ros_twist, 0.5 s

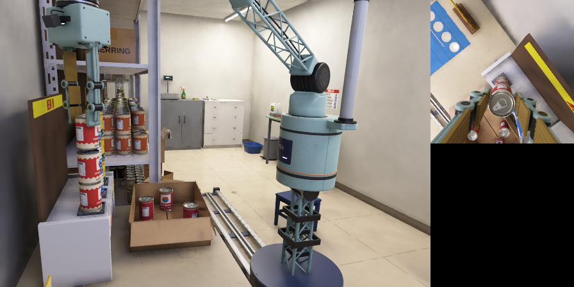R 967 447 1153, 0 0 -100, 71 -71 0, 51. Base. Camera 869 1215 1244, -29 -93 -21, -96 29 4

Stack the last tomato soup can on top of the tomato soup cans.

twist: {linear: {x: 0.000, y: 0.000, z: -0.014}, angular: {x: 0.00, y: 0.00, z: 0.00}}
gripper: {position: 0.066}
cmd_vel: {linear: {x: 0.000, y: 0.000}, angular: {z: 0.000}}
